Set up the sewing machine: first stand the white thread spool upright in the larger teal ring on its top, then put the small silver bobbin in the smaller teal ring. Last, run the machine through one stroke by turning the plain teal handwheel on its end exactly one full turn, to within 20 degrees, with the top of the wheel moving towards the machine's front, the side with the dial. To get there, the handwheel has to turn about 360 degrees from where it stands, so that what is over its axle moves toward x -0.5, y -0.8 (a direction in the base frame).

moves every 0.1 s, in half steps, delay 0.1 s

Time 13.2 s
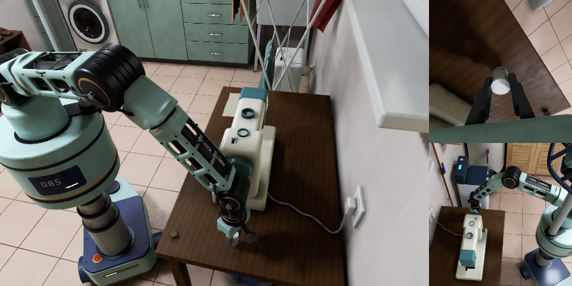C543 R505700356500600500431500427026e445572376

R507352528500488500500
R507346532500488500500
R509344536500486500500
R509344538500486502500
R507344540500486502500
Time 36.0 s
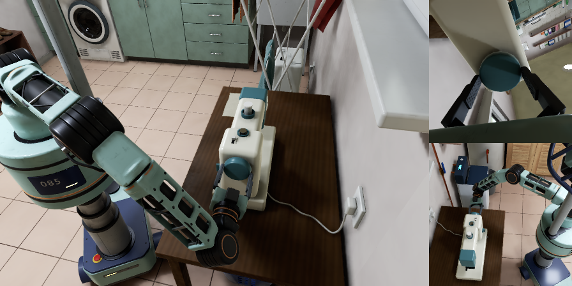C543 R509654385523500597404483523074e434589356

R500502500462500349500
R500502500462500351500
R500502500462502351500
R500502500462502351500e481512479
R500502500462502351500
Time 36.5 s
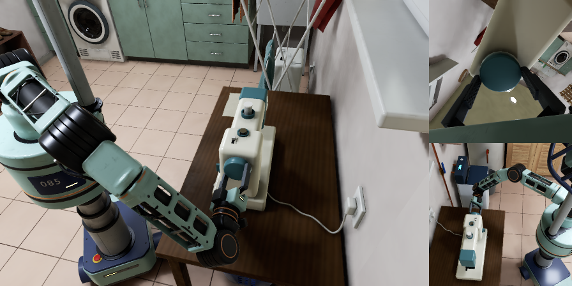C543 R509654385523500597433573516074e430591352

R500502500462502349500
R500502500462500349500
R500500500462500349500
R500500500462500351500
R500500500464500351500
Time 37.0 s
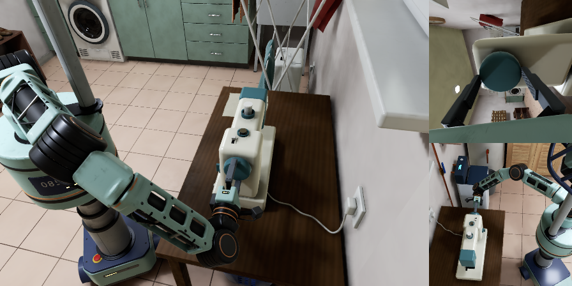C543 R509654385523500597522597495074e426593348

R500500500464500351500e479522483
R500500500464500351500
R500500500464500351500
R500500500462500351500
R500500500464500351500
